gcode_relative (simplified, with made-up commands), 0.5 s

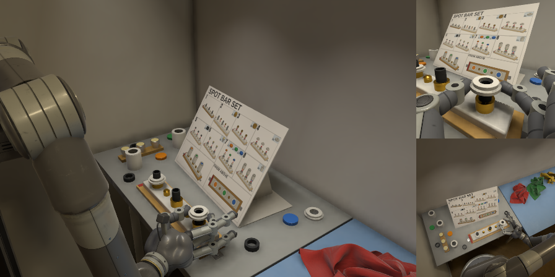R 405 -259 76, 84 55 0, 55 -84 0, 46, tips 0 -36 176, 30 94 176, 0 33 178, -30 94 176. Camera 76 -922 664, 43 78 -45, 87 -49 -2

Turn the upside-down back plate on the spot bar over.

G91 G1 X0.5 Y0.3 Z-12.5 A0.0 B0.0 C0.0 S31.3
